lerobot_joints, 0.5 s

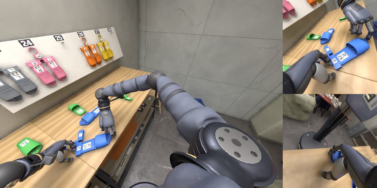R joints 87 25 -107 78 128 -84 -121, 466 -97 15, 2 8 -100, -96 27 1, 64, tips 15 8 125, 24 86 125, 12 87 125, -10 40 66, -22 39 60. L joints 63 57 -83 122 51 -48 53, 461 115 18, -11 -24 -97, -91 42 0, 27, tips 15 -24 124, 20 -63 124, 6 -69 125, -10 -40 66, -21 -39 59. Torso joints 676. Base. Head -38 40. Camera 116 -53 547, 61 -47 -64, -61 -79 0
{"right_j1.pos": 87.4, "right_j2.pos": 25.5, "right_j3.pos": -107.1, "right_j4.pos": 78.5, "right_j5.pos": 127.7, "right_j6.pos": -84.4, "right_j7.pos": -120.8, "right_grip.pos": 66, "right_thumb_x.pos": 14.9, "right_thumb_y.pos": 7.8, "right_thumb_z.pos": 124.6, "right_index_x.pos": 24.3, "right_index_y.pos": 85.9, "right_index_z.pos": 125.3, "right_middle_x.pos": 12.1, "right_middle_y.pos": 87.1, "right_middle_z.pos": 124.9, "right_ring_x.pos": -10.0, "right_ring_y.pos": 40.3, "right_ring_z.pos": 66.1, "right_little_x.pos": -21.5, "right_little_y.pos": 38.8, "right_little_z.pos": 59.6, "left_j1.pos": 63.3, "left_j2.pos": 56.7, "left_j3.pos": -83.2, "left_j4.pos": 121.9, "left_j5.pos": 51.1, "left_j6.pos": -48.4, "left_j7.pos": 53.4, "left_grip.pos": 28, "left_thumb_x.pos": 14.9, "left_thumb_y.pos": -24.3, "left_thumb_z.pos": 124.4, "left_index_x.pos": 20.3, "left_index_y.pos": -63.0, "left_index_z.pos": 123.7, "left_middle_x.pos": 6.3, "left_middle_y.pos": -69.4, "left_middle_z.pos": 125.1, "left_ring_x.pos": -9.7, "left_ring_y.pos": -40.4, "left_ring_z.pos": 66.3, "left_little_x.pos": -21.4, "left_little_y.pos": -38.9, "left_little_z.pos": 59.3, "t1.pos": 675.8, "forward.pos": 0.0, "left.pos": 0.0, "turn_left.pos": 0.0, "pan.pos": -37.9, "tilt.pos": 39.9}

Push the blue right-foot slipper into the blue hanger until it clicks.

{"right_j1.pos": 86.4, "right_j2.pos": 21.4, "right_j3.pos": -105.7, "right_j4.pos": 74.9, "right_j5.pos": 127.9, "right_j6.pos": -83.2, "right_j7.pos": -119.4, "right_grip.pos": 45, "right_thumb_x.pos": 15.4, "right_thumb_y.pos": 21.6, "right_thumb_z.pos": 123.5, "right_index_x.pos": 23.2, "right_index_y.pos": 78.8, "right_index_z.pos": 125.2, "right_middle_x.pos": 6.2, "right_middle_y.pos": 80.1, "right_middle_z.pos": 124.7, "right_ring_x.pos": -10.0, "right_ring_y.pos": 40.3, "right_ring_z.pos": 63.1, "right_little_x.pos": -20.5, "right_little_y.pos": 38.8, "right_little_z.pos": 56.6, "left_j1.pos": 63.1, "left_j2.pos": 55.8, "left_j3.pos": -83.4, "left_j4.pos": 121.7, "left_j5.pos": 51.5, "left_j6.pos": -47.8, "left_j7.pos": 53.2, "left_grip.pos": 35, "left_thumb_x.pos": 15.0, "left_thumb_y.pos": -24.7, "left_thumb_z.pos": 124.3, "left_index_x.pos": 28.7, "left_index_y.pos": -78.1, "left_index_z.pos": 126.7, "left_middle_x.pos": 7.0, "left_middle_y.pos": -69.7, "left_middle_z.pos": 125.2, "left_ring_x.pos": -9.8, "left_ring_y.pos": -40.5, "left_ring_z.pos": 66.4, "left_little_x.pos": -21.2, "left_little_y.pos": -38.9, "left_little_z.pos": 59.2, "t1.pos": 675.4, "forward.pos": 0.0, "left.pos": 0.0, "turn_left.pos": 0.0, "pan.pos": -37.8, "tilt.pos": 39.9}
